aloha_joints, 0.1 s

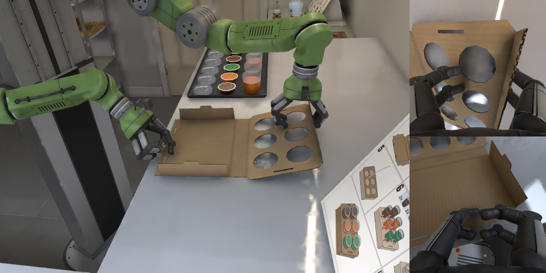R joints -50 -57 47 101 128 68 -59, 368 -33 14, 71 13 -70, 18 -98 0, 0, tips 1 -3 145, 18 11 108, -18 11 108, -18 -11 108. L joints 1 39 11 48 136 128 -22, 626 202 25, -8 -4 -100, 90 42 -9, 46, tips 18 31 131, 18 -31 130, -18 -31 130, -18 31 131. Torso joints 745. Base. Camera 878 -559 545, -49 66 -56, 84 54 -9
[0.025, 0.675, 0.199, 0.836, 2.375, 2.241, -0.383, 0.37, 0.018, 0.031, 0.131, 0.018, -0.031, 0.130, -0.018, -0.031, 0.130, -0.018, 0.031, 0.131, -0.880, -0.991, 0.819, 1.770, 2.236, 1.191, -1.032, 0.00, 0.001, -0.003, 0.145, 0.018, 0.011, 0.108, -0.018, 0.011, 0.108, -0.018, -0.011, 0.108, 0.745, 0.000, 0.000, 0.000]

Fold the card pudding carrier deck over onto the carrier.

[0.029, 0.670, 0.209, 0.840, 2.365, 2.256, -0.396, 0.37, 0.018, 0.031, 0.131, 0.018, -0.031, 0.130, -0.018, -0.031, 0.131, -0.018, 0.031, 0.131, -0.876, -0.979, 0.803, 1.754, 2.239, 1.170, -1.016, 0.06, -0.003, -0.013, 0.147, 0.018, 0.011, 0.109, -0.018, 0.011, 0.108, -0.018, -0.011, 0.108, 0.744, 0.000, 0.000, 0.000]
